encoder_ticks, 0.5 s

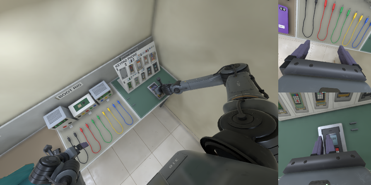R joints 33 68 -88 95 2 -27 -92, 441 -408 46, 59 1 -81, 2 -100 0, 14. L joints -8 11 -6 128 38 -115 160, 370 269 227, 12 -10 -99, 9 -99 11, 94. Torso joints 600. Base. Head -40 66. Camera 206 -38 890, 31 -26 -91, -64 -77 0
2418,2817,1047,3127,2068,1746,997,14,1961,2177,1982,3500,2475,735,3866,94,600,0,0,2048,1596,2798

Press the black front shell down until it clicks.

2429,2848,1059,3172,2044,1733,1006,14,1961,2177,1982,3500,2475,735,3866,94,600,0,0,2048,1596,2798
